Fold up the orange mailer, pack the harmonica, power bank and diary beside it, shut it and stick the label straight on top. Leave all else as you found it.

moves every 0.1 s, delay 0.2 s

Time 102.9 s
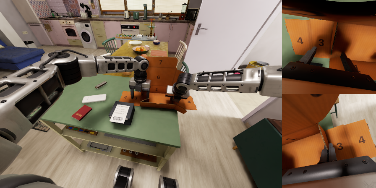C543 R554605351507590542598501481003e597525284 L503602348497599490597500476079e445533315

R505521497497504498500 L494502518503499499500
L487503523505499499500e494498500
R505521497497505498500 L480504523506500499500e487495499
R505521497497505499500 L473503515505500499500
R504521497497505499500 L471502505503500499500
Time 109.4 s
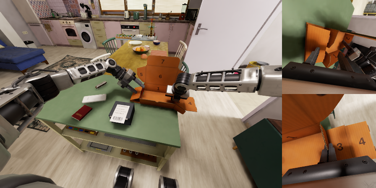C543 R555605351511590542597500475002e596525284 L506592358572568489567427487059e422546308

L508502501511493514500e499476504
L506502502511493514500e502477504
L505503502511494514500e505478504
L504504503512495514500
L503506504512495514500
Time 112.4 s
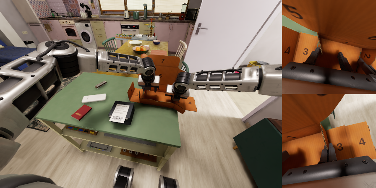C543 R554604352511590542597500474002e596525284 L518596362514593535598493480059e447527316

L477500502497500502500
L476503499493501504500
L479503493489501504500
L483504487487500504500
L489505485488500503500
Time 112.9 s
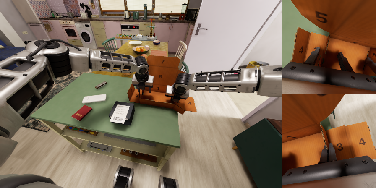C543 R554605352511590542597500475002e596525284 L508597360510596527598496479059e440526315

L495505487490500503500
L498503492494500502500
hold
L500502501499500500500
hold
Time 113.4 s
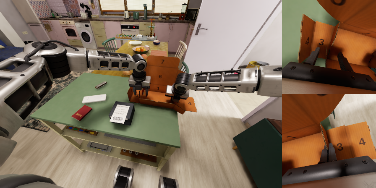C543 R554605352511590542597500475002e596525284 L504598354506599513598497479059e439527315

hold
L501502501500500501460
L502501500500500501460
L503501500500500502460
L503501499500500502476
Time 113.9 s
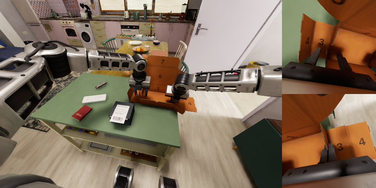C543 R554605352511590542597500475002e596525284 L505598354505599513598497479039e440527315

L503502499
L503502499500501501500
L503503500499500501500
L503504501498500501500
L504506502496499501500
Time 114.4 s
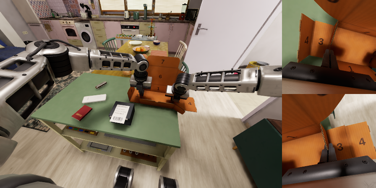C543 R555605352511590542597500475002e596525284 L505598354503599514598500478002e441526315

L504508503495499501500
L504510504495499501500
L504511504497499501500
L504511504499499500500
hold
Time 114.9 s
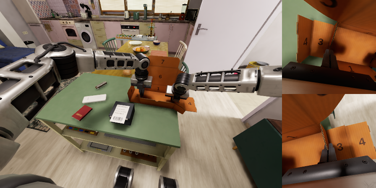C543 R555605352511590542597500475002e596525284 L506599355501600505597500478001e445528316

L503510504
hold
hold
L503509504503498500538
L503506504
L502496505504499499500
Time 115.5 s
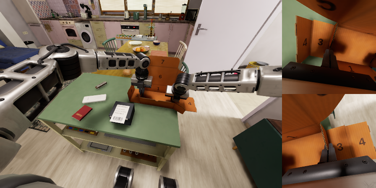C543 R555605352511590542597500475002e596526285 L506599355500600503597500478002e447529316

L498479505505499498500e490482499
L493469507505499497500
L487468509504500496500
L476476513503500494500
L468487515501500493500
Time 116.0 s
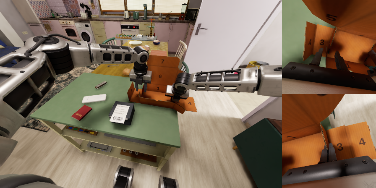C543 R554605352511590542597500475002e596525284 L504590357504599509598499479040e443524315

L466500514500500494500
L472510511499500495500
L484521507
L496528504499500499500
L502527501e504509502
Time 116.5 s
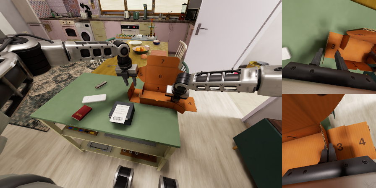C543 R555605352511590542597500475002e596525284 L489588363514598511597488479040e426525312

L503521501
L502511501
hold
L500502501
hold
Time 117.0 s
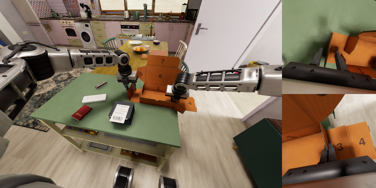C543 R554604352511590542597500475002e596525284 L489596363515598511597488479040e427527312

L500502502500500500460
hold
L501503501500500501500
L503503501
L503503501500500501500
hold
